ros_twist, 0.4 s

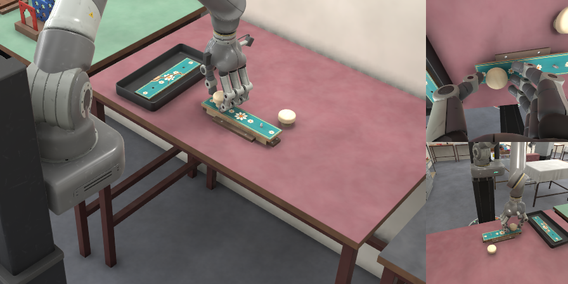R 640 85 868, 0 0 -100, -14 -99 0, 56, tips 0 -41 176, 30 38 178, 0 38 178, -30 38 178. Base. Camera -556 -960 1988, 58 52 -63, 69 -73 3

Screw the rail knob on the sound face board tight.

twist: {linear: {x: 0.001, y: 0.001, z: 0.000}, angular: {x: 0.01, y: 0.01, z: 2.16}}
gripper: {position: 0.055}
thumb: {thumb_x: 0.000, thumb_y: 0.000, thumb_z: 0.000}
index: {index_x: 0.000, index_y: 0.000, index_z: 0.000}
middle: {middle_x: 0.000, middle_y: 0.000, middle_z: 0.000}
ring: {ring_x: 0.000, ring_y: 0.000, ring_z: 0.000}
cmd_vel: {linear: {x: 0.000, y: 0.000}, angular: {z: 0.000}}
